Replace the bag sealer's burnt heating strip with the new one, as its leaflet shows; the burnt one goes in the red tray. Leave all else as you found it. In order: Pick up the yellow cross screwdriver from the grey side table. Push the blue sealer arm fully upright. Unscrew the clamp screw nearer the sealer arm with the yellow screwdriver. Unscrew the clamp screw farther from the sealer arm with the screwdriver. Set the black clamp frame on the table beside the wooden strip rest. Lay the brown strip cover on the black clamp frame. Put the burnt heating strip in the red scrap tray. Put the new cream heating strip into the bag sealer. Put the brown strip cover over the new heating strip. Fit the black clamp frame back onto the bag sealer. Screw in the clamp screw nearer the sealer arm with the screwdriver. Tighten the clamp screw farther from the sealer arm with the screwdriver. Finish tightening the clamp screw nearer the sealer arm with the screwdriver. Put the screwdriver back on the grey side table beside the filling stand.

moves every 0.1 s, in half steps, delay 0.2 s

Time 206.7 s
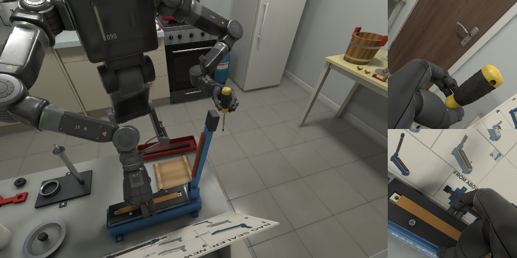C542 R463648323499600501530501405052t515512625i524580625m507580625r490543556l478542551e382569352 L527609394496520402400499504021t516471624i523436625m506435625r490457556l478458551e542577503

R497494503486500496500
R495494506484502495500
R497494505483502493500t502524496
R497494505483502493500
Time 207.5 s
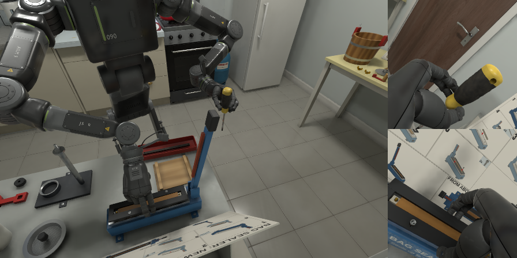C542 R463647323506599484529483406052t515512625i524580625m507580625r490543556l478542551e379572353 L527609394496520402400499504020t516471624i523436625m506435625r490457556l478458551e542577503

hold
hold
R498496501503500501500
R498496501507500502500
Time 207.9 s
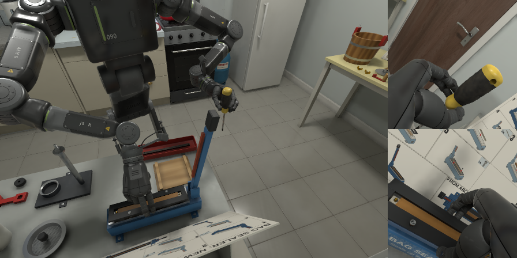C542 R463647323506598484529482406052t515512625i524580625m507580625r490543556l478542551e379573353 L527609394496520402400499504020t515471624i523436625m506435625r490457556l478458551e542577503

R500498500509500501500t503524496
R500498500509500501500
R500498500507500502500
R499498498509500503500
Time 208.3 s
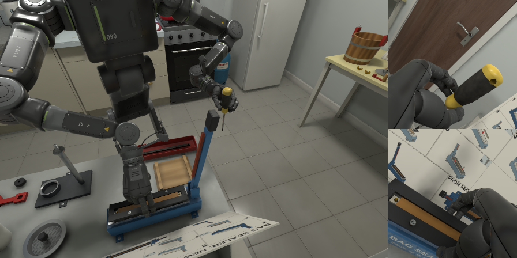C542 R463647323504599489529488405052t516512625i525580625m507580625r490543556l478542551e380572353 L527609394496520402400499504020t515471624i523436625m506435625r490457556l478458551e542577503

R497500499511500503500
R497502499511500503500
R499502498511500503500
R499502498509500503500
